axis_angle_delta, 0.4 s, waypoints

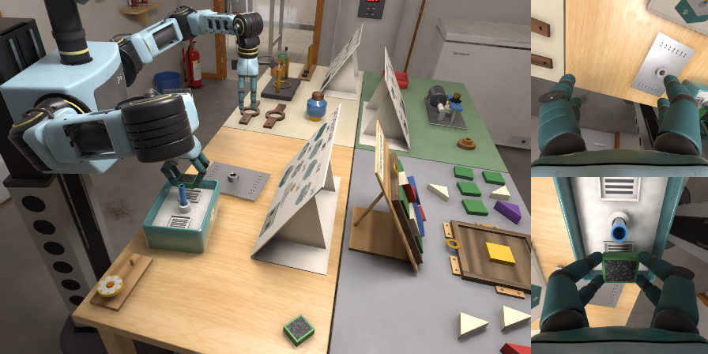R 282 -45 122, 0 1 -100, -99 11 1, 44, tips 19 -28 130, 19 32 131, -19 31 131, -19 -29 131. L 442 255 228, 0 0 -100, 0 -100 0, 112, tips 19 66 131, 19 -66 131, -19 -66 131, -19 66 131. Base. Camera 453 -823 697, 4 81 -59, 100 -3 3

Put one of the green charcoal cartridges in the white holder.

right position: 0.2 0.1 -4.7; gripper: 2.9; thumb: 0.0 1.8 -0.5; index: 0.0 -3.0 -1.0; middle: 0.0 -3.1 -1.1; ring: 0.0 2.9 -1.0
left position: 0.0 -0.1 0.0; rotation: 0.74 -0.63 0.23 0.1
base: 0.0 0.0 0.0
